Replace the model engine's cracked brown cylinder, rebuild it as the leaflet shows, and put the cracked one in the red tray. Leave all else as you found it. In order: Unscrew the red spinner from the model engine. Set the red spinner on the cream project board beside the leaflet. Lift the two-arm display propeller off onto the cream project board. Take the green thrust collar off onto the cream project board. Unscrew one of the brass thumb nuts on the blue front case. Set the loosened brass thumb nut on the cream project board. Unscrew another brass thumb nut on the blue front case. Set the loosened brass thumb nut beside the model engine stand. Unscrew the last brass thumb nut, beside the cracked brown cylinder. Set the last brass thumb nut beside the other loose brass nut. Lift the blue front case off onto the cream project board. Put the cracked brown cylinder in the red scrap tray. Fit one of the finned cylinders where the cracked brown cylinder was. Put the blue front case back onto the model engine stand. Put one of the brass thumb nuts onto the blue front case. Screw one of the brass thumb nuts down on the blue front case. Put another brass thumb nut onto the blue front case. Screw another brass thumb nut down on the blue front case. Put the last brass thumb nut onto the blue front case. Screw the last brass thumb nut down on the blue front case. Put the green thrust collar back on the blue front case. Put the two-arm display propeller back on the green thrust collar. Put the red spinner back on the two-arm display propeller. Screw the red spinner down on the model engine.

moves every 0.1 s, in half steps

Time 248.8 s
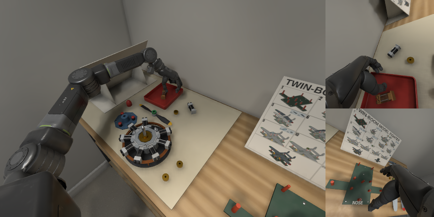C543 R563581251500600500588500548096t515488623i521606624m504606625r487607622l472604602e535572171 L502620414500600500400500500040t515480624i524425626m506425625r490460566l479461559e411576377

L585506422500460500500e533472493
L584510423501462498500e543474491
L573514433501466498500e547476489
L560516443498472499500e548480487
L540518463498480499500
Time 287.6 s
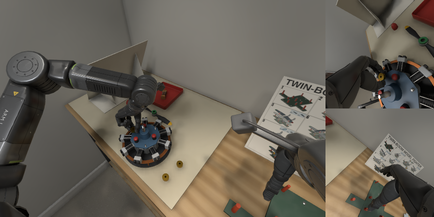C543 R551582285500600500566500575096t515488623i521606624m504606625r487607622l472604602e553572201 L458615347498597477585490448020t514471625i524437626m507436625r490460566l479461560e405546342

L498498499500534500500l501500497
L500498497500582500500t502489497i499506499m499506498r500500497
L502498497500610500500r500500497l501499497e466490501
L502498497500624500500t500488496i499507498
L501498496500624500500t500487496m500506498r500500497l500500498
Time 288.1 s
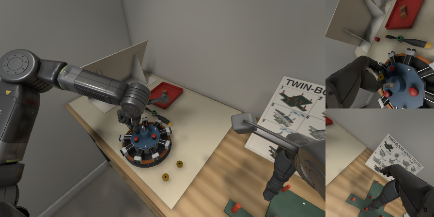C543 R551581285500600500566500575096t515488623i521606624m504606625r487607622l472604602e553572201 L458615346485597482544490411018t516470624i523438626m506437625r490460562l479460556e399544342

L499498494500624500500t500485496i499508498r500500497l500500498e420510514
L499498494500620500500t500488497i499506498m500505498r500500498
L499496494500598500500t500496499i500502499m500501499r500500501l500499500
L498498496498570499500t500501500i500499500m500499500l500500501
L498498499498516499500t500501500i500499500m500499500
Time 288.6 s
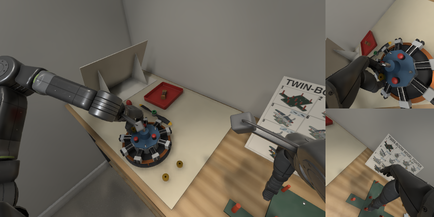C543 R551581286500600500566500575096t515488623i521606624m504606625r487607622l472604602e553572201 L458615346477597503446490416019t516471625i524437625m506437625r490460560l479460554e381549345

L499498502500464500500t500502500i500498500m500498500e528484494
L500498503500418500500i500497500m500497500
L499498504500390500500t500503500i500496500m500496500e584472484
L498498503500378500500i500496500r500500502l501500502
L495496503502376501500t499495500i500504500m500503500r500500506l500501505e574490487
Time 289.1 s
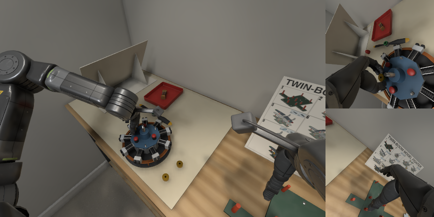C543 R552581285500600500566500575096t515488623i521606624m504606625r487607622l472604602e553572201 L458615346481597487511489401027t516475625i524433625m506433625r490460561l479460555e395545343

L493498502500376500500t499493500l500501505
L493498502500380500500i500506500m500504500e548506494
L492498501500400500500t500499500i500506500m501500500
L493498499502432501500t501494498i499503499m500503499r500499499l501500500
L497500498500484500500t502488496i499504498m500505498r500500497l501500498
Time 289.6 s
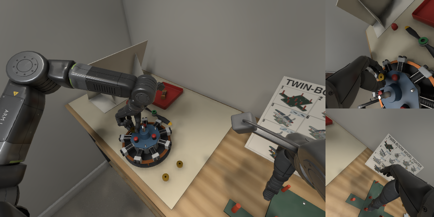C543 R552582286500600500566500575096t515488623i521606624m504606625r487607622l472604602e553572201 L458614347498597477585490448019t515471625i524438626m507435625r490460566l479461560e405546342

L500500497500534500500l501500497
L501498498500582500500i499505498r500500497e483492499
L502498497500610500500r500500497l501500497
L502498497500622500500m500505498r500500497e449494506
L501498496500622500500t500488497i499506498m500506498r500500497l500500498
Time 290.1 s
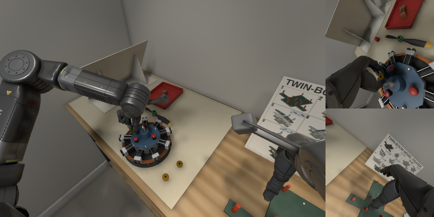C543 R551581285500600500566500575096t515488623i521606624m504606625r487607622l472604602e553572201 L458615346483597483533490406017t516469624i524437625m506436625r491460561l480461556e399545342

L501498496500622500500t500487496i499507498r500500497l500500498e423510513
L499498494500622500500t500489497i499505498m500505498
L498498496501602498500t500496499i500501500m500501500r500500501l501500500
L498498499501568498500t500501500i500499500m500499500l500500501e443522508
L500498500500516500500t500501500i500498500m500498500
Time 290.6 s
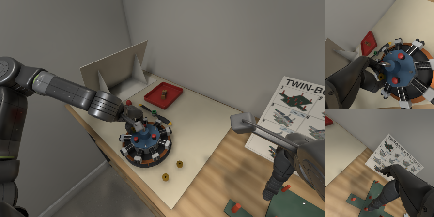C543 R551581285500600500566500575096t515488623i521606624m504606625r487607622l472604602e553572201 L458615346477597502450490414018t517470624i524437625m506436625r491460560l479461554e380549345

L499498502497464500500t499501500i500497500m500497500l500500501
L499500502497418500500t499502500i500497500m500497500e564476490
L498498503500390500500i500497500
L498498503502378501500t500502499e588478483
L495496503502374501500t498496499i500502500m500502500r499499505l500500505
